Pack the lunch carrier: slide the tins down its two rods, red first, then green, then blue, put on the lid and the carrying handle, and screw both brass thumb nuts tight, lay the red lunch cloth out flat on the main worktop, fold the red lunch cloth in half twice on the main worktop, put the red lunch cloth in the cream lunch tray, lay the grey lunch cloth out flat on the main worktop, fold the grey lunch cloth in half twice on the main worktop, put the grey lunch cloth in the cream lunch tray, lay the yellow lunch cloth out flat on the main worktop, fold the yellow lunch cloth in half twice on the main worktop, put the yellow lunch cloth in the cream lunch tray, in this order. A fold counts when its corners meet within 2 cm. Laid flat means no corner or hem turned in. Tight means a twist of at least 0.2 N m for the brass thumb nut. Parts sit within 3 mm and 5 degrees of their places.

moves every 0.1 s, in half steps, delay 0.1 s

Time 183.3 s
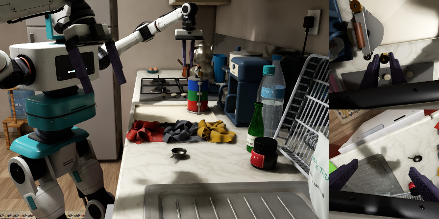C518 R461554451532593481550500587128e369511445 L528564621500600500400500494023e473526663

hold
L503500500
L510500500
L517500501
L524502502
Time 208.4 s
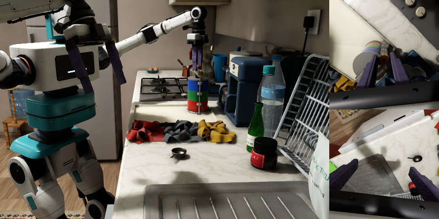C518 R461554451532593481550500587128e369511445 L540568622500600500552500586031e479527657

L500500500500404500500
L500500500499402502500e498492499
L500500500499402502500
L500498500500404500500
L499500502500404500500
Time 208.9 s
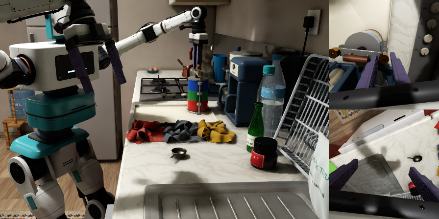C518 R461554451532593481550500587128e369511445 L540568622500600500463500593031e479526657

L499502502500404500500e497494500
L500502500500404500500
L501498498500404500500
L500500500500404500500e498494499
L500500500500410500500
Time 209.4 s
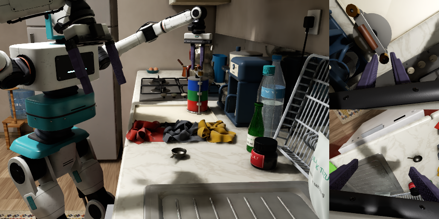C518 R461554451532593481550500587128e369511445 L540568622500600500404500527031e479526657

L500500500498444499500
L500500500
L500500500500498500500
hold
L500500500500500500469
